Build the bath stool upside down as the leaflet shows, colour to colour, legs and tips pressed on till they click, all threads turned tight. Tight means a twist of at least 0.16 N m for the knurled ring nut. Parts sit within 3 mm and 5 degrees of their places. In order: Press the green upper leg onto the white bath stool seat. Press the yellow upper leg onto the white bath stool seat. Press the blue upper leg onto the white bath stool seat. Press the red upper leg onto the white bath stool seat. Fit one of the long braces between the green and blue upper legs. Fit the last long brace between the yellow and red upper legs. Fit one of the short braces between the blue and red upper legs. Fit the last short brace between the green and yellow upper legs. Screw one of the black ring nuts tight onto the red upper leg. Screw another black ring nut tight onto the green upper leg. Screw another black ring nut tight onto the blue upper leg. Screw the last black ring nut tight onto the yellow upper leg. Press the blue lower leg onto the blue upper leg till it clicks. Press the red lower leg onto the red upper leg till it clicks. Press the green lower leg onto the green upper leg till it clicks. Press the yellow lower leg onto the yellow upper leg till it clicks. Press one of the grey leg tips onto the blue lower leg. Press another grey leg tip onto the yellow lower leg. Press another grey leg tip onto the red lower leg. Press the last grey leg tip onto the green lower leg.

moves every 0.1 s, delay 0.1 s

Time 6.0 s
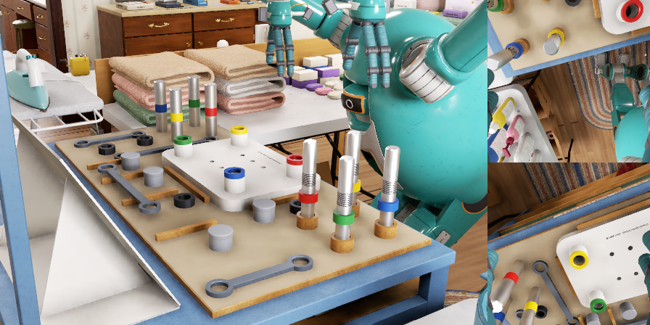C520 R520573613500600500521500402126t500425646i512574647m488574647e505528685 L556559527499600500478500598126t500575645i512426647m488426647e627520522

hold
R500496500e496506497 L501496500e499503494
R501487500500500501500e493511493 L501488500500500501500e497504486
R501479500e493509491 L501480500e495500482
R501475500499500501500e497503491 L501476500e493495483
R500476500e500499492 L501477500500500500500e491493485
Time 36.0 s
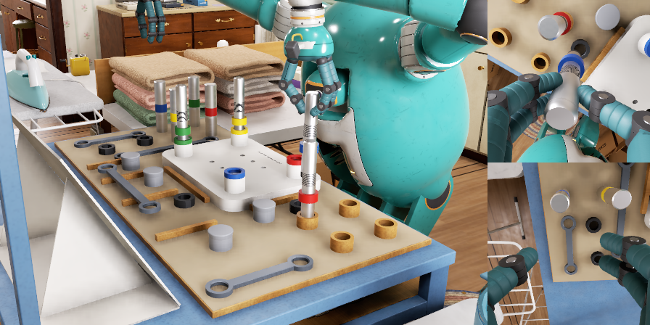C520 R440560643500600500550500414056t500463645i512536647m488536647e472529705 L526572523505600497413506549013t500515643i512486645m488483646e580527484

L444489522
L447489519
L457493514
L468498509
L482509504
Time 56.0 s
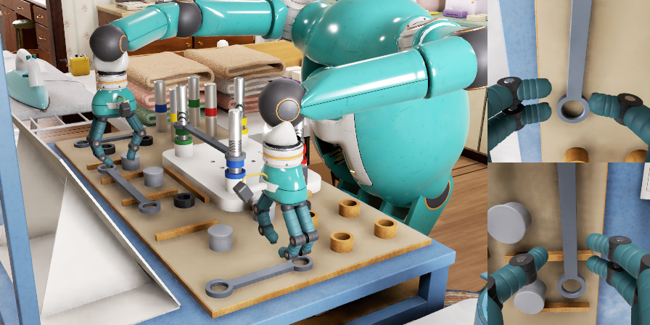C520 R434609551500600500415500447035t500472646i512524647m488524647e464547619 L515614463500600501448499586029t500524629i512478630m488478631e587544479

R500502500 L500501500
R498512501 L497508502
R497522502 L494516505499501500500
R497528502 L495522504
R499526500 L498522502
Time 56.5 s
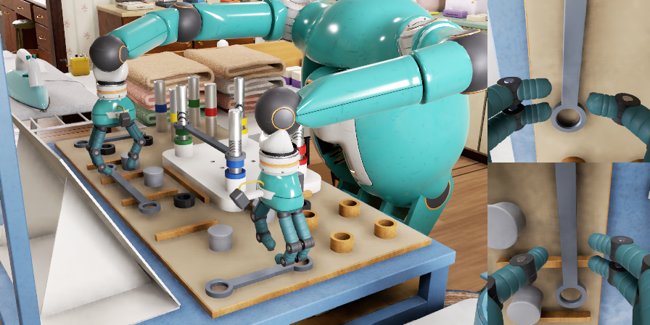C520 R433615552500600500415500447036t500472646i512526647m488526647e464550619 L513619464499600500449500586028t500523629i512478630m488478631e586546479

R500517500 L501518500
L501512500
L500505500
hold
hold
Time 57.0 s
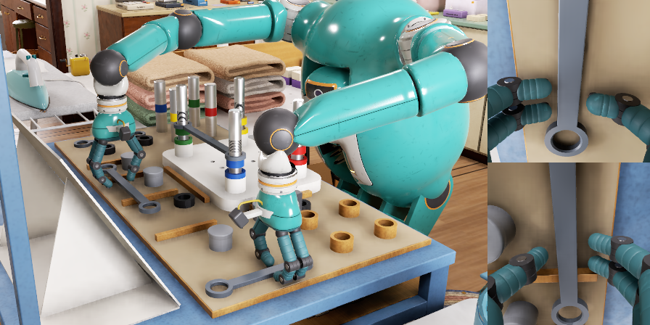C520 R433621552499600500415500447036t500472646i512526647m488526647e464554619 L513625465500600500449500586028t500523629i512478630m488478631e585549478

hold
R501501500t500509500i500492500m500492500 Lt500496500i500505500m500505500
Rt500513500i500488500m500488500
R500501500t500513500i500488500m500488500 Lt500496500i500505500m500505500
Rt500510497i500492498m500492498 Lt500497500i500505500m500505500
Rt500523488i500482492m500482492 Lt500497500i500505500m500505500
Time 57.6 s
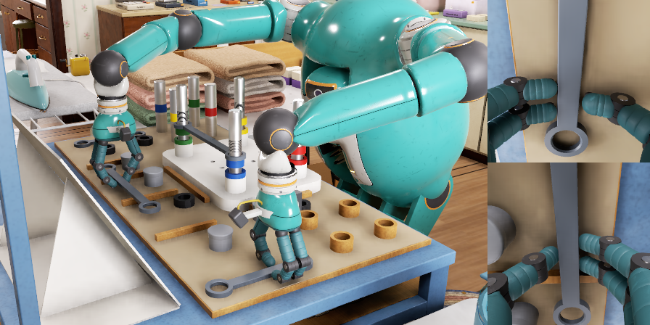C520 R433621552499600500415500447015t500484646i512516647m488516647e464554619 L513625465499600500449500586019t500519629i512483630m488483631e585549478

R500498500t500534478i500473486m500473486 Lt500497500i500505500m500505500
R500486500t500531482i500475488m500475488 Lt500501500i500501500m500501500
R500471500t500530482i500474488m500474488 Lt500492495i500507496m500507496
R501457501t500531481i500473487m500473487e499474504 Lt500483489i500513492m500513492
R503449502i500473486e500469505 L500499500t500477484i500518488m500518488
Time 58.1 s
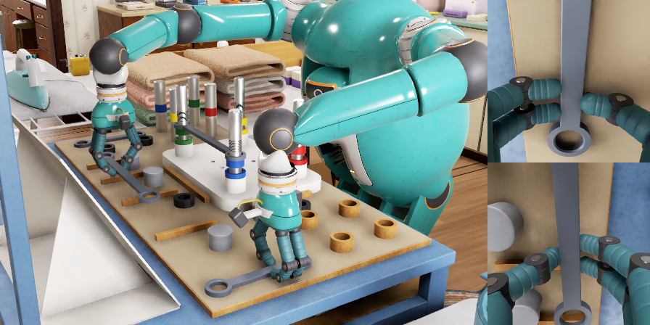C520 R433613552500600500415500447011t500486644i512515646m488515646e464551620 L513625465499600500449500586013t500517629i512487630m488487630e585549478

R509444504e500468508 L500487500t500479485
R514445507e499471512 L500475502t500478484i500520488m500520488
R522449511e498471518 L501464512
R530454515e497472522 L503459524t500478484
R537460518e497475527 L503461536
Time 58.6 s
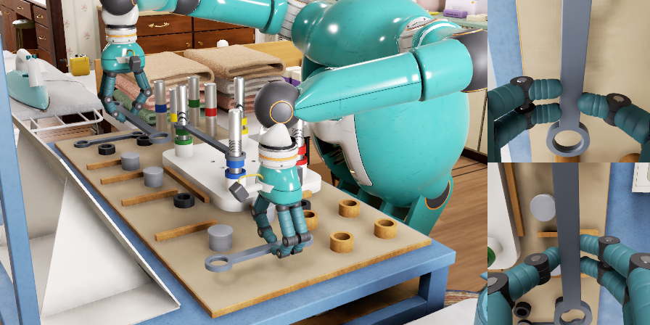C520 R441584556499600500415499447011t500486644i512515646m488515646e463535626 L514614468499600500449500586012t500516629i512487630m488487631e587545479

R544467521e498476528 L505467544
R549476524 L505470548501500500500
R552483525500501500500 L505470549
R554491526 L505471548
R555493527 L504471545
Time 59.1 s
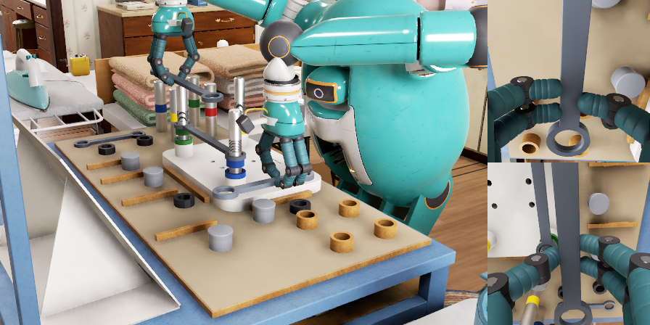C520 R467570568499600500415499448011t500486644i512515646m488515646e461523641 L517596493499600500449500586012t500516629i512487631m488487631e591537480

R555495526e503487516 L504478536e496495501
R554495525e505485512 L503485526e495492503
R549497523501501499500e505487508 L501492514
R539500518
R523509510
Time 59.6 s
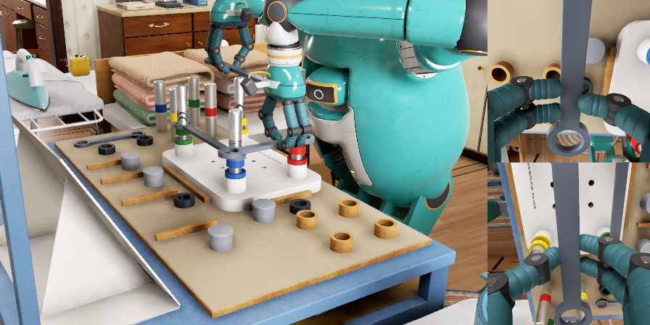C520 R496568583498600500414499449011t500486644i512515646m488515646e463515649 L518587507500600500449500586012t500516629i512487631m488487631e588532481

R510516504
R503513501 L500500500
hold
R500500500500500499500
hold
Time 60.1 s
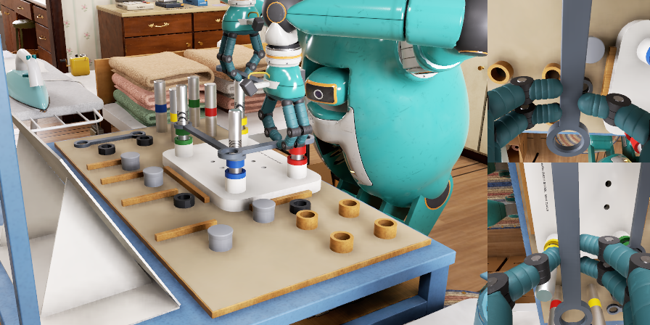C520 R499573584499600500414500449011t500486644i512515646m488515646e462517649 L518587507500600500449500586012t500516629i512487631m488487631e588532481

R501500500499500500500
R511504504498500501500
R520507508496500502500
R520511509496500502500t500530482m500473486
R514514506498500502500
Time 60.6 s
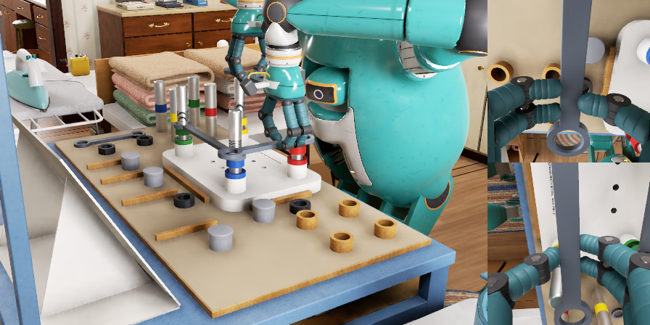C520 R504575586498600496414496449011t500486644i512515646m488515646e463516649 L518587507500600500449500586012t500516629i512487631m488487631e588532481

R507517503499500501500
R502520500
R500526500
R500532500
R500534500e495515494
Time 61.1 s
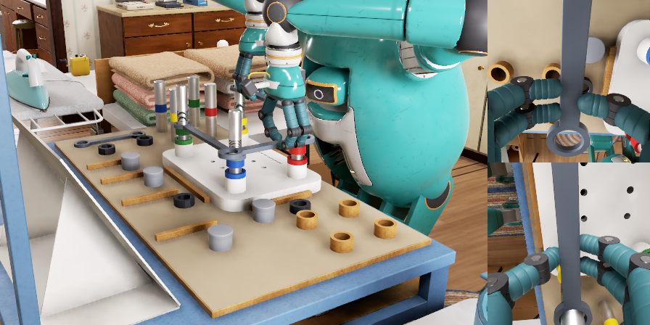C520 R507589587496600495414494449011t500486644i512515646m488515646e461522646 L518587507500600500449500586012t500516629i512487631m488487631e588532481

R501533500
R501528500
R500521500
R500510500
hold
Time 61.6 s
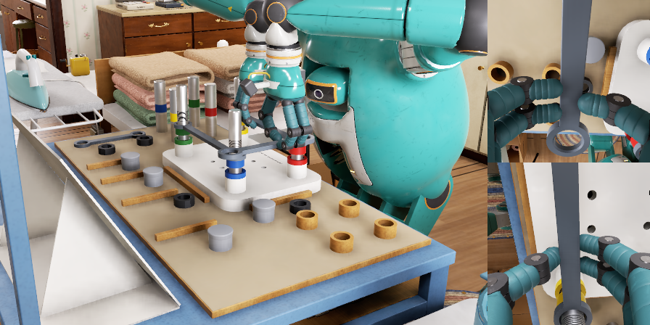C520 R507602587496600495414494449011t500486644i512515646m488515646e459528643 L518587507500600500449500586012t500516629i512487631m488487631e588532481

Ri500472485
hold
Rt500526486i500478490m500477489
Rt500515494i500487495m500488495
Rt500494505i500507503m500507503
Rt500462508i500532506m500533506
R500501500t500444502i500548503m500548503
Rt500455498i500548498m500548498
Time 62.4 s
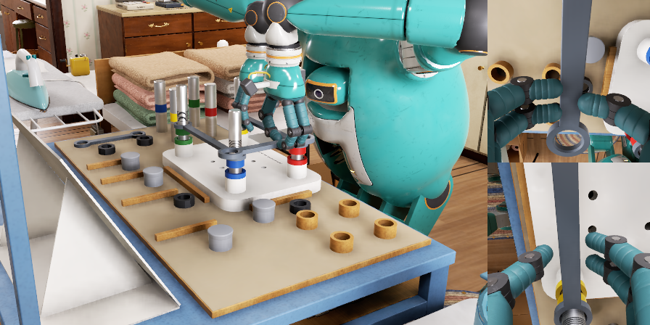C520 R507602587496600495414494449070t500454653i512541652m488541652e459529643 L518587507500600500449500586012t500516629i512487631m488487631e588532481

Rt500472493m500529495
Ri500517495m500517495
Rt500493497
Rt500497499
Rt500497499
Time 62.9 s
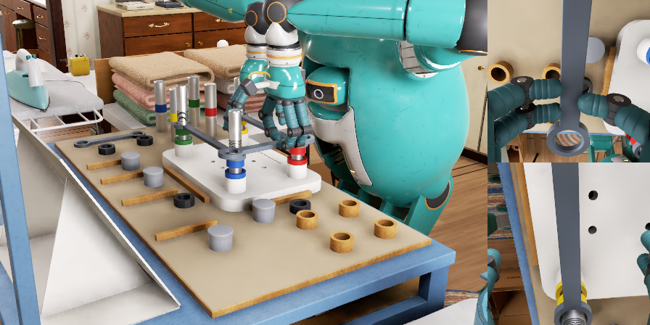C520 R507602587496600495414494449126t500426646i512573647m488573646e459529643 L518587507500600500449500586012t500516629i512487631m488487631e588532481

R500498500t500504500i500496500m500495500 L500499501
R500486500t500512500i500488500m500487500 L501493511
R499472500t500512500i500488500m500488500 L502486523
R496458502500499500500t500510500i500489500m500489500 L504478535
R492449504500496500500t500507500i500489500m500488500 L505473545
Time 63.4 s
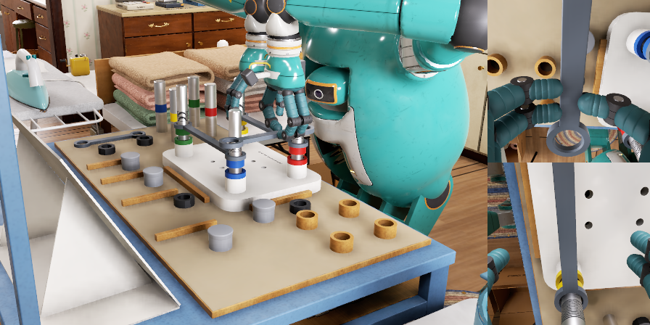C520 R507594587496600495414494449107t500437646i512562647m488561647e460525645 L519583514500600500449500586012t500516629i512487631m488487631e587531481

R483448507501492500500t500505500i500489500m500488500 L505470549
R472454511501487501500t500505500i500489500m500488500e504486533 L505471547501500500500
R460467517501481501500t500506499i500489498m500488495 L504478539
R452480521502477501500t500508499i500489493m500488491 L503488528e486487509
R447494522502474501500t500508499i500488488m500487485 L501502516
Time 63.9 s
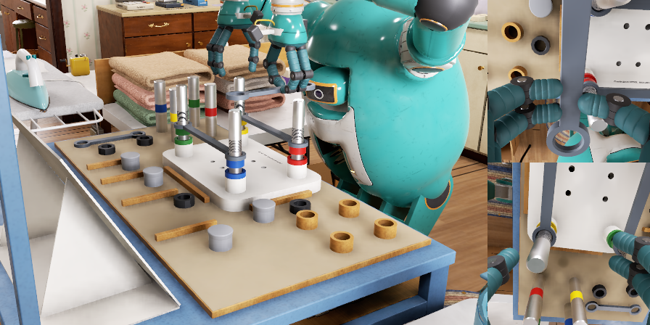C520 R492570593497600495429494430080t500446646i512545646m488543644e461518661 L522570537499600500449500586012t500516629i512487631m488487631e577523486

R444503523502473501500t500509497i500488486m500489488 L501512507
R444509524502473501500t500509494i500489490m500489493 L500512502
R444510524502472501500t500509491i500489495m500490498
R444510524502472501500t500512487i500491498m500494499
R444510524502472501500t500511490i500494500m500495500
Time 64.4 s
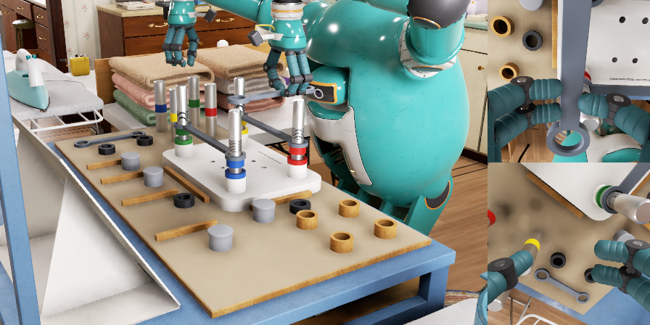C520 R462573606499600497472497404048t500461638i512527631m488525631e460528680 L522573540500600500449499586012t500516629i512487631m488487631e574523487

R443510523501472501500t500509494i500496500e503509515 L500500499
R444510523501472501500t500506498m500498500e501507510
R446512523501473501500t500505500e500508506
R448516522501474501500t500505500
R454525519501477501500t500505499i500499499m500499499
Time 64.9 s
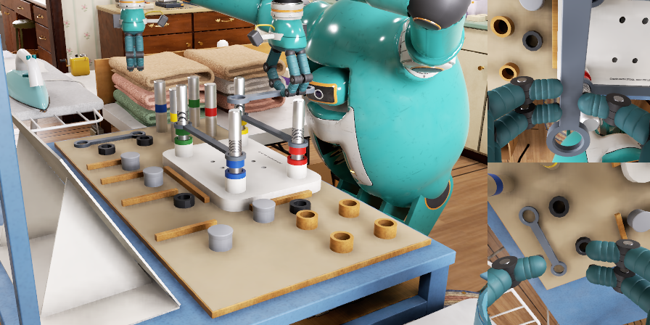C520 R428580621500600499527499404030t500474630i512521631m488522631e460535687 L522573540500600501449499586012t500516629i512487631m488487631e574523486

R462532515501481501500t500506498i500497499m500496499
R471539512501485501500t500501500i500499500m500499500
R479542508500489501500i500501501m500501501
R487544505500493500500
R493543502500496500500m500501500
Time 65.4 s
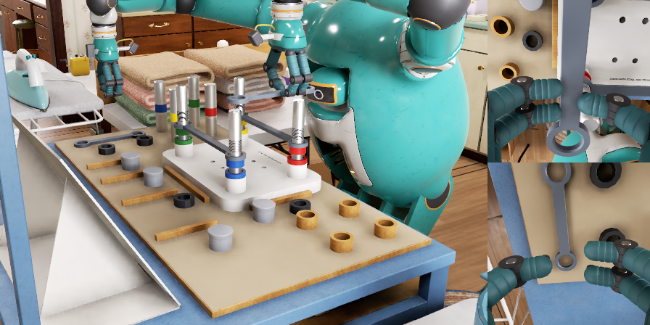C520 R414599627500600500549500413026t500478629i512521631m488521631e459542687 L522573540500600501449499586012t500516629i512487631m488487631e574523486

R496537501i500501500e499511500
R499530500
R500517500
hold
hold
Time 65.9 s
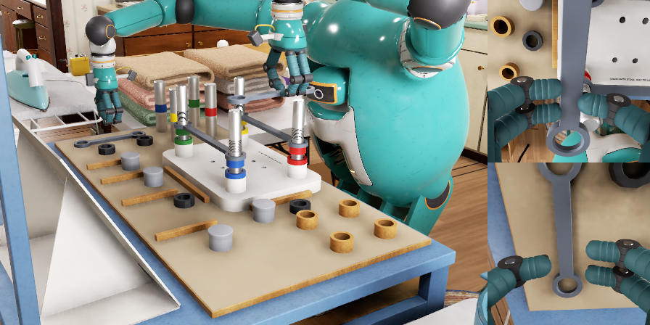C520 R412614627500600500551500414027t500477630i512522631m488521631e458548686 L522573540500600501449499586012t500516629i512487631m488487631e574523486

hold
R502509503 L498505510
R503520505 L495511519501500500500
R501526504 L495514517
R500525501 L497515510501500501500
R501518500 L499517504
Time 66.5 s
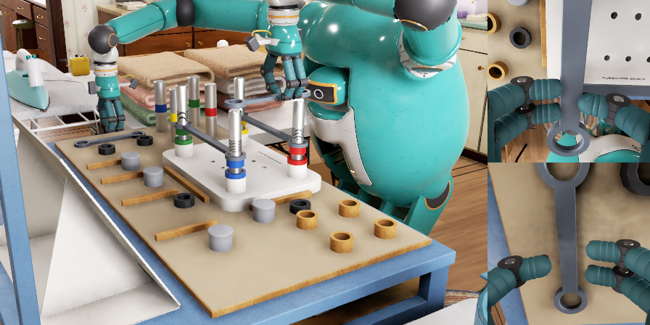C520 R413623629500600500551500414027t500477630i512522631m488521631e458552687 L520577546500600501449499586012t500516629i512487631m488487631e568524488

R501512500 L501519501
R500505500 L500524500
L500530500e496510499
L500533500
R500500500 L500531500
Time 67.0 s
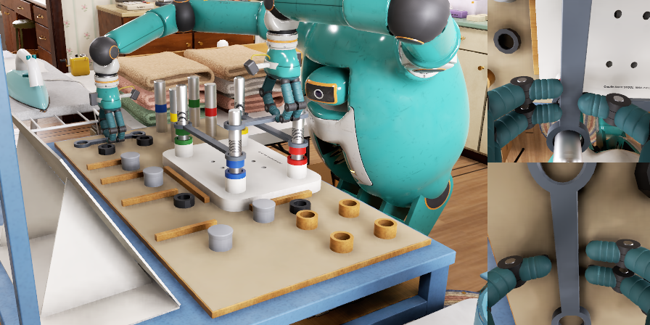C520 R413627629500600500551500414027t500477630i512522631m488521631e458554687 L520589547499600502449498586012t500516629i512487631m488487631e567529487

L500526500
L500519500
L500510500
hold
hold
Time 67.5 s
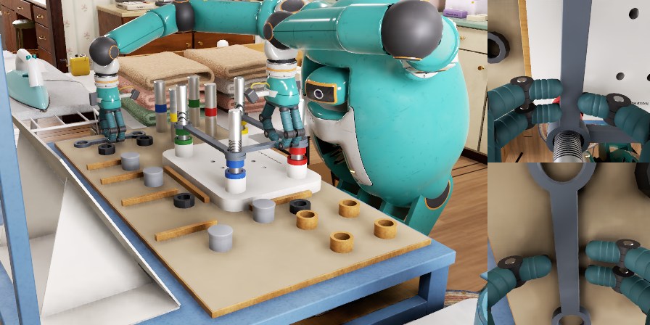C520 R413627629500600500551500414027t500477630i512522631m488521631e458554687 L520601547499600502449497586012t500516629i512487630m488487631e565535486

Lt500480487i500517489m500517489
Lt500485496i500513497m500513497
Lt500507513i500490514m500490514
Lt500538520i500458519m500458519
Lt500556514i500448515m500448515
Lt500545504i500456503m500457503
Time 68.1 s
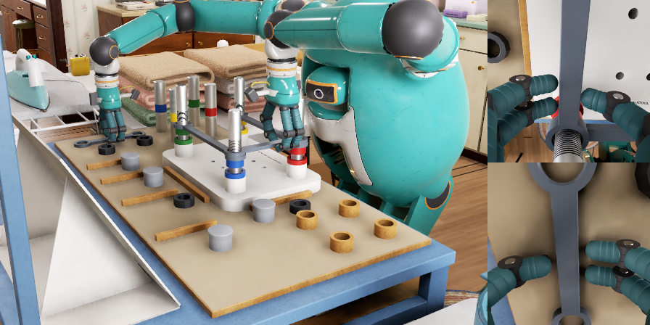C520 R413627629500600500551500414027t500477629i512522631m488521631e458554687 L520601547499600502449497586034t500526642i512475644m488475645e565535486

Lt500527496i500477497m500477497
Li500486496m500486496
hold
L500500500t500503499i500495499
hold
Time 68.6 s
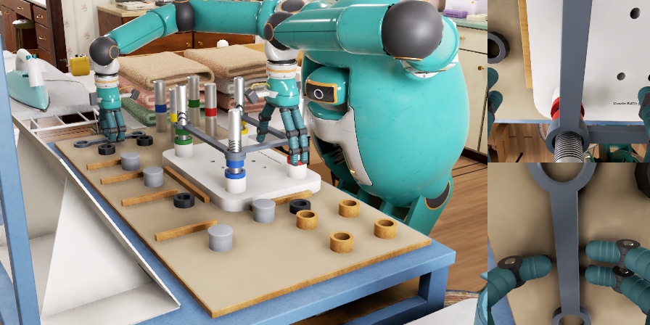C520 R413627629500600500551500414027t500477629i512522631m488521631e458554687 L520601547499600502449497586126t500574646i512427647m488427647e565535486

Rt500505500i500496500m500496500 L500498500t500495500i500505500m500504500
Ri500495500m500495500 L500488500t500487500i500512500m500512500
Rt500505500i500495500m500495500 L500477500500499500500t500487500i500511500m500512500
Rt500503500i500495500m500495500 L501471498500492500500t500490500i500511500m500511500
Rt500503500i500495500m500495500 L503472492500484499500t500493500i500511500m500511500
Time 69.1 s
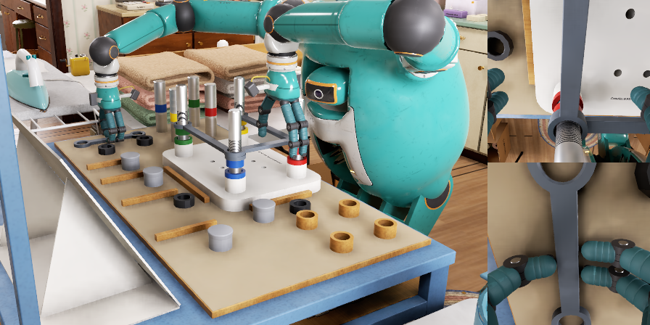C520 R413627629500600500551500414018t500482629i512518631m488517631e458554687 L520596547499600502449497586111t500564646i512437647m488437647e566533486

Rt500499500i500495500m500498500 L508480477500477499500t500495500i500511500m500511500e526488495
Rt500503498i500497498m500497498 L513492461499472499500t500495500i500511500m500511500e541494490
Rt500512492i500490494m500490494 L517507452499467499500t500494500i500511500m500511500e547502489
Rt500521485i500485489m500484489 L518522452499464499500t500492500i500511500m500511500e546508490
Rt500521485i500483489m500482489 L513534465499465499500t500491500i500510500m500505500
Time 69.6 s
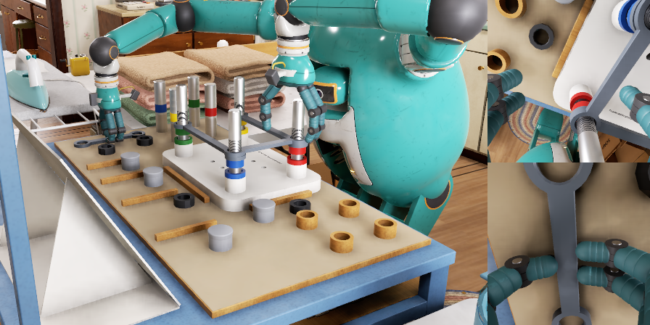C520 R413627629500600500551500414013t500484628i512513630m488513630e458554687 L527590529499600501412499548083t500554646i512454647m488455647e588530482

R500497500t500522485i500481489m500481489 L507542480499470499500t500491500i500505500m500505500
R500485500 L503539492499477500500t500491500i500503500m500504500
R500468500 L501531498499483500500t500496500i500501500m500500499
R504454498t500522484e503478503 L500517500499491500500t500493499i500510499m500509499
R510446496 L500506500t500498500i500501500m500501500
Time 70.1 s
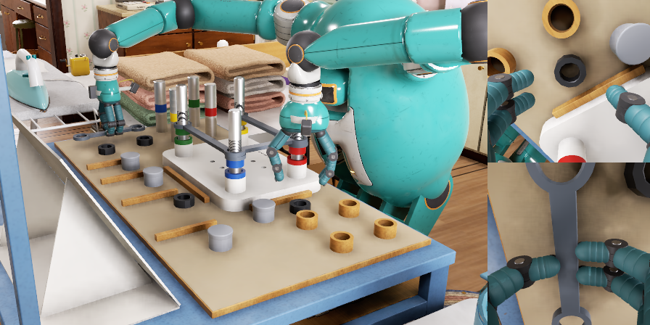C520 R413620629500600500551500414012t500484629i512513630m488513630e458551688 L529608522500600501400499506065t500543646i512461647m488461647e590535480

R517444493 Lt500490499i500507499m500508500
R524446490 Lt500499500i500496500m500498500
R533451487
R541458483 Lm500496500
R547466480e502483497
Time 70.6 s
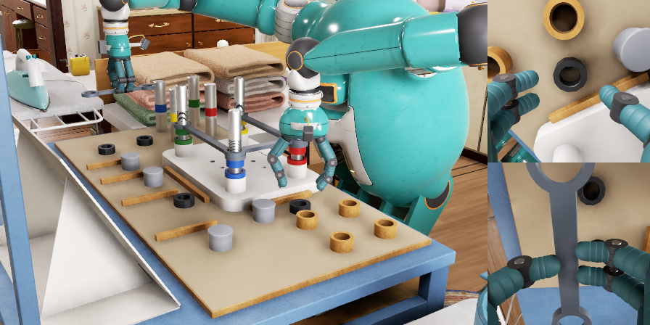C520 R424591624499600500551500414012t500484629i512513630m488513630e460539690 L529609521500600500400500504057t500538645i512464647m488464646e590536480

R552472478
R555478477
R557482476
R558484475
R556485476e495488475
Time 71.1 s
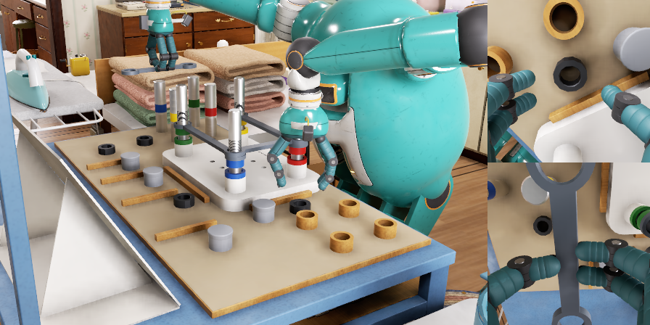C520 R453577612499600500551500414012t500484629i512513630m488513630e460532685 L529609522499600500400499504060t500539645i512462647m488462646e590536480

R549488479e496488474 L500500500
R540492483500500499500e497489477
R525505489
R511514495
R503513499
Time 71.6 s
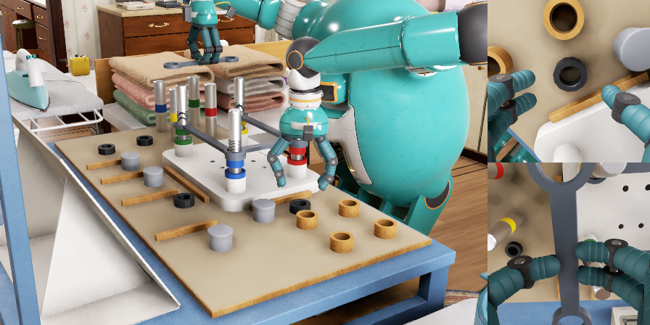C520 R477572602499600500551501414012t500484629i512513630m488513630e459527674 L529609521499600500400499504060t500539645i512462647m488462646e590535480

hold
hold
hold
R504502489 L499503501493494500500
R508506479501500500500 L498507503487489499500
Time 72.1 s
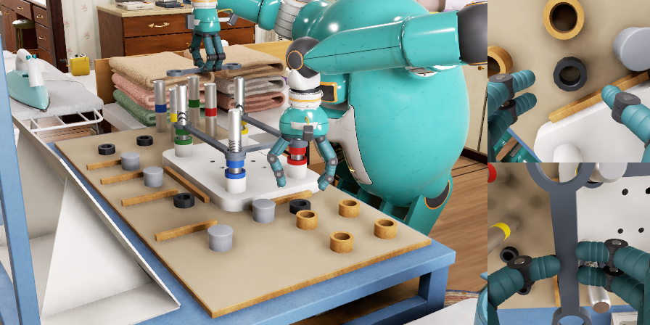C520 R478576600500600500551500414012t500484629i512513630m488513630e458529671 L529610522500600496400500500060t500539645i512462647m488462646e588535480

R508510479501501501500 L498514503487489499500
R506512485 L498519502489492500500
R504513492 L500521502493496500500
R501517498 L501520501
R500524500e497510501 L500512500
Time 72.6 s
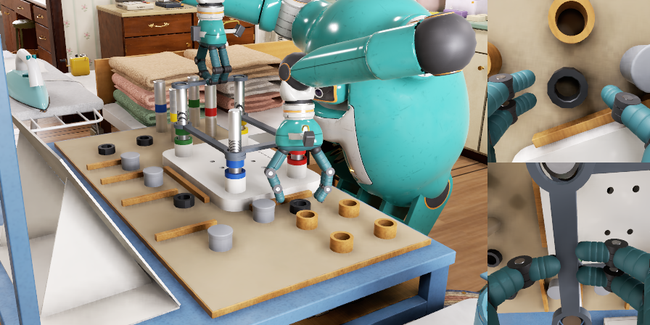C520 R481583594499600501550502414012t500484629i512513630m488514630e456532663 L529619522502598480401500488060t500539645i512462647m488462646e576541481

R500530500e497511500 Le499500500
R500533500 L500500500
R500532500
R500528500
R500519500
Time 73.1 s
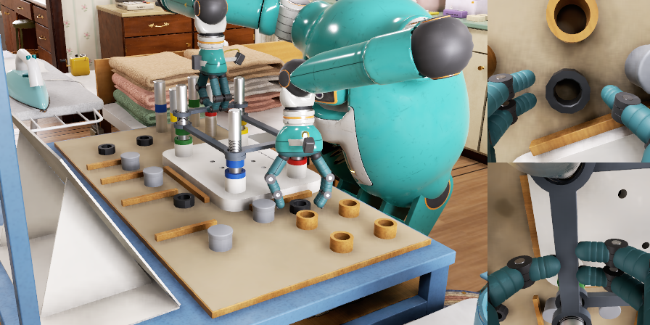C520 R481598594499600501550502414012t500484629i512513630m488514630e455538663 L528620522502598480401500488060t500539645i512462647m488462646e575541481

R500510500
hold
R500501500
hold
Rt500517489i500485491m500484491 Lt500496500i500504500m500504500
Rt500506497i500494498m500494498 L500501500t500488500i500512500m500512500
R500500500t500499500i500501500m500501500 L500501499t500488500i500512500
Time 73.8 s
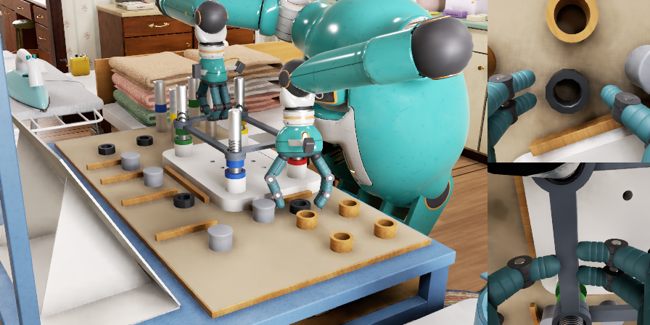C520 R481602594499600501550502414012t500484629i512513630m488513630e454541662 L528620522502598480401500488056t500537645i512464647m488464646e575541481

Rt500498500i500502500m500502500 Lt500488500i500512500m500512500
Rt500497500i500503500m500504500 Lt500497500i500502500m500502500
Rt500496500i500504500m500504500 Lt500493498i500505499m500506499
R500498500t500489500i500511500m500511500 L500498500t500488496i500508497m500510497
R500489500t500491501m500509500 L499486500t500486495i500510497m500512497
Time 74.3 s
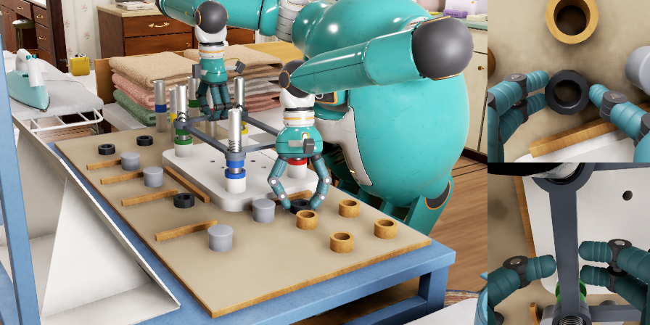C520 R481602594499600501550502414019t500481629i512517631m488517631e454541662 L528620522502598480401500488036t500527646i512474647m488473647e576541481

R499480500t500495500i500507500 L499471500t500486496i500511498m500513497
R500475501 L500456500500499500500t500489497i500508498m500510497
R500477501 L500447501
Re501495500 L500442503501497500500e511472505
R500500500e501497499 L500443506501493500500t500486496i500509498m500512497e507473507
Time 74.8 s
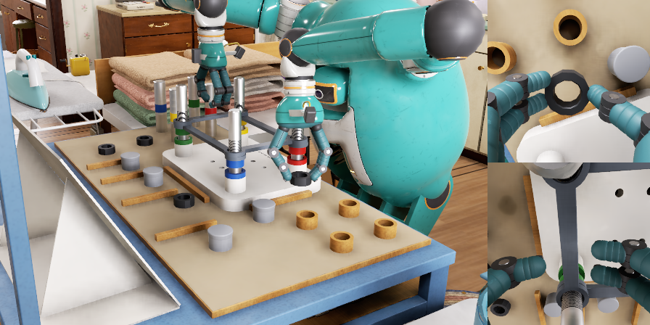C520 R481591594499600501550501414036t500473629i512526631m488526631e455536663 L529599522502598480401499487033t500525645i512476646m488474646e581529483

L500445514501484500500t500485495i500510497m500513497e498476508
L500447523502475500500t500484495i500511497e490474512
L500456531502466500500
L500468536502461500500
L500475538501459499500
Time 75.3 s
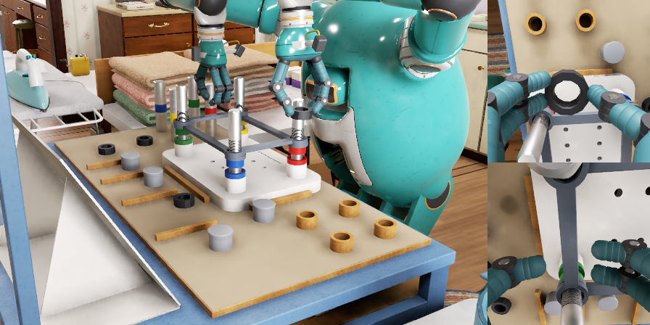C520 R481592594499600501550502414036t500473629i512526631m488526631e455535663 L529574532507599485412499452033t500525645i512476646m488474646e577518488

L501481537500459498500
L501487532499463498500e484481518
L501494527499470498500e488484515
L501506516499482499500
L500516506500492499500t500487496i500509498m500512497
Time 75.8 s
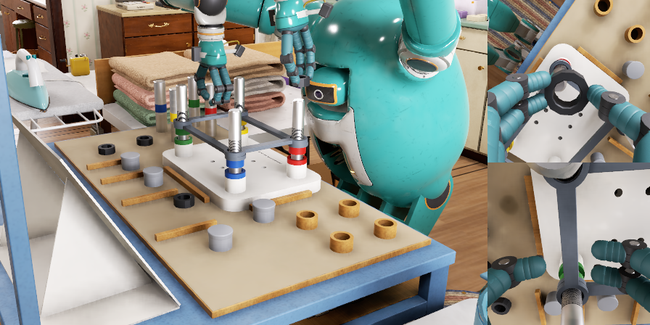C520 R481592594499600501550502414036t500473629i512526631m488526631e455535663 L530565550517598493463500407033t500525645i512476646m488474646e567508497

L500514501t500490497i500507498m500510497
L500505500500499500500
R500500500
hold
hold
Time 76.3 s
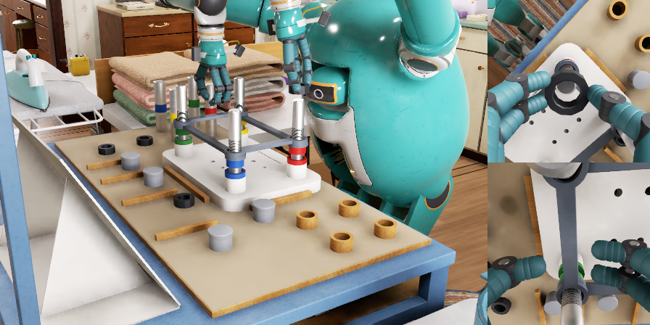C520 R481592594499600501550502414036t500473629i512526631m488526631e455535663 L530570552519598494471500404033t500525645i512476646m488474646e565509497

Rt500495507i500506506m500506506
Rt500480515i500520514m500520514
Rt500464517i500537516m500537516
Rt500465510i500540509m500540509
Rt500471501
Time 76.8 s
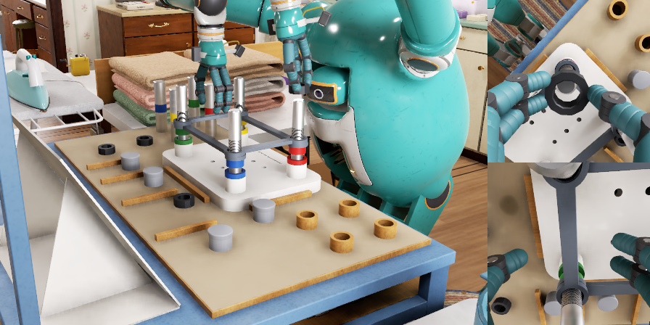C520 R481592594499600501550502414091t500446647i512554647m488554647e455535663 L530570552519598494470500404033t500525645i512476646m488474646e565509497

Ri500513499m500513499
hold
hold
R499485501500497500500t500505500i500496500m500495500 L500506501501500502500
R496470502500495500500t500513500i500488500m500488500 L501512501502501503500
